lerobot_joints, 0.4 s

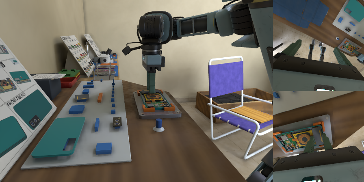R joints 98 75 -68 130 84 -92 68, 394 -336 32, 0 0 -100, -26 -97 0, 28. L joints 139 19 -74 86 -75 112 -108, 500 73 284, 0 0 -100, 0 -100 0, 110. Torso joints 321. Base. Camera 669 261 226, -33 -90 -30, -94 35 -1
{"right_j1.pos": 97.8, "right_j2.pos": 74.7, "right_j3.pos": -68.2, "right_j4.pos": 129.6, "right_j5.pos": 83.7, "right_j6.pos": -92.1, "right_j7.pos": 68.3, "right_grip.pos": 25, "left_j1.pos": 139.4, "left_j2.pos": 18.9, "left_j3.pos": -74.0, "left_j4.pos": 86.0, "left_j5.pos": -74.6, "left_j6.pos": 111.8, "left_j7.pos": -107.7, "left_grip.pos": 100, "t1.pos": 321.1, "forward.pos": 0.0, "left.pos": 0.0, "turn_left.pos": 0.0}

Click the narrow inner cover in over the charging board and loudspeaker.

{"right_j1.pos": 97.9, "right_j2.pos": 74.3, "right_j3.pos": -68.3, "right_j4.pos": 129.5, "right_j5.pos": 83.5, "right_j6.pos": -92.7, "right_j7.pos": 68.6, "right_grip.pos": 30, "left_j1.pos": 139.4, "left_j2.pos": 19.0, "left_j3.pos": -74.0, "left_j4.pos": 86.0, "left_j5.pos": -74.7, "left_j6.pos": 111.8, "left_j7.pos": -107.7, "left_grip.pos": 100, "t1.pos": 321.1, "forward.pos": 0.0, "left.pos": -0.1, "turn_left.pos": 0.0}
